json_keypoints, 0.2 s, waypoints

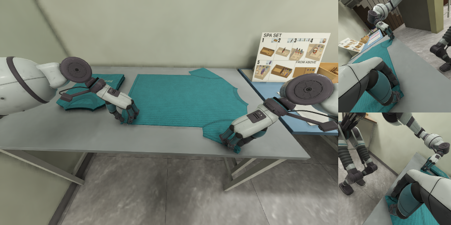R 489 -247 820, -1 -1 -100, -20 98 0, 23, tips 21 33 153, 30 76 155, 6 79 154. L 599 217 822, 0 0 -100, 0 100 0, 20, tips 21 -35 154, 29 -74 155, 6 -76 155. Base. Head 2 46. Camera 259 3 1223, 70 3 -72, 4 -100 0
{"right": {"points": [490.5, -245.9, 940.5, 493.3, -267.8, 820.5, 484.7, -225.4, 820.4], "thumb": [20.9, 33.5, 153.4], "index": [29.5, 75.5, 154.7], "middle": [5.8, 78.7, 154.1]}, "left": {"points": [599.2, 216.6, 941.8, 599.1, 236.8, 821.8, 599.1, 196.8, 821.7], "thumb": [21.0, -34.5, 153.6], "index": [29.5, -74.3, 155.0], "middle": [5.7, -75.6, 155.1]}, "base": [0.0, 0.0, 0.000], "head": [0.039, 0.800]}

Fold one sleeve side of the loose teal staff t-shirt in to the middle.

{"right": {"points": [491.2, -245.4, 938.1, 492.1, -259.7, 818.2, 486.5, -232.4, 818.1], "thumb": [21.0, 42.2, 153.5], "index": [29.5, 66.5, 154.8], "middle": [5.8, 72.3, 154.3]}, "left": {"points": [599.1, 212.1, 938.9, 599.1, 222.8, 818.9, 599.4, 201.7, 818.8], "thumb": [21.7, -44.2, 152.8], "index": [29.4, -63.7, 154.1], "middle": [5.7, -65.3, 154.3]}, "base": [-0.1, -0.3, -0.001], "head": [0.053, 0.798]}
